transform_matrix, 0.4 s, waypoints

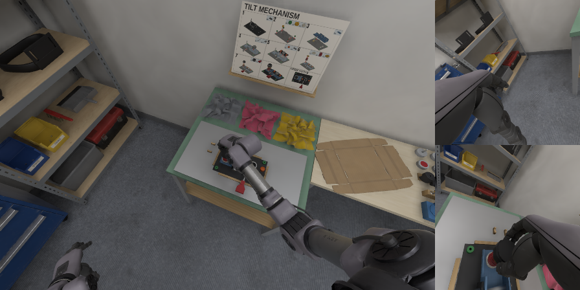R 529 -316 868, 0 1 -100, 100 3 0, 44, tips 14 16 124, 23 75 125, 5 76 125, -11 40 61, -27 38 55. L 456 339 889, 0 0 -100, -100 0 0, 96, tips 15 12 123, 26 -105 124, 5 -106 125, -16 -106 122, -40 -102 103. Base. Head -36 60. Camera 214 -39 1668, 41 -29 -87, -58 -81 0
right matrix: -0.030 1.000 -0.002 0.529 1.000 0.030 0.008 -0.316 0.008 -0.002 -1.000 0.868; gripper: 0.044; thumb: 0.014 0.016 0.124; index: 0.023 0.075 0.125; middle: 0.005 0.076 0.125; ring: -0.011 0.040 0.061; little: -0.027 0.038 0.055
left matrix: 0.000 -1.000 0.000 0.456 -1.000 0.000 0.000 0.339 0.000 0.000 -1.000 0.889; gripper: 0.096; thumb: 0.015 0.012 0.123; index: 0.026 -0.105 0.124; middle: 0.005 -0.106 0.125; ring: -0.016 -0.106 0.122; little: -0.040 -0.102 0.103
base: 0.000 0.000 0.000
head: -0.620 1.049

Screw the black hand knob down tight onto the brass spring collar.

right matrix: 0.310 0.951 -0.003 0.531 0.951 -0.310 0.000 -0.316 -0.001 -0.003 -1.000 0.869; gripper: 0.029; thumb: 0.018 0.051 0.114; index: 0.022 0.057 0.121; middle: 0.005 0.058 0.120; ring: -0.011 0.041 0.057; little: -0.027 0.038 0.053
head: -0.618 1.049
